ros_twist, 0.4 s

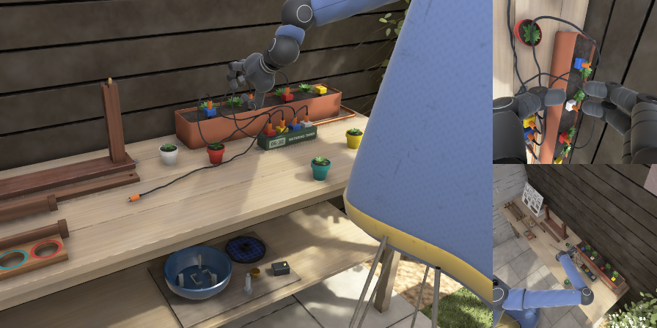R 819 -351 227, 74 -18 -65, 65 -5 76, 23, tips 0 -24 159, 15 22 160, -15 22 160. Base. Camera -83 630 687, 59 -66 -47, -74 -67 2

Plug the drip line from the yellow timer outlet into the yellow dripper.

twist: {linear: {x: 0.015, y: 0.199, z: -0.003}, angular: {x: -0.91, y: 0.88, z: 1.30}}
gripper: {position: 0.023}
thumb: {thumb_x: 0.000, thumb_y: 0.000, thumb_z: 0.000}
index: {index_x: 0.000, index_y: 0.000, index_z: 0.000}
middle: {middle_x: 0.000, middle_y: 0.000, middle_z: 0.000}
cmd_vel: {linear: {x: 0.000, y: 0.000}, angular: {z: 0.000}}
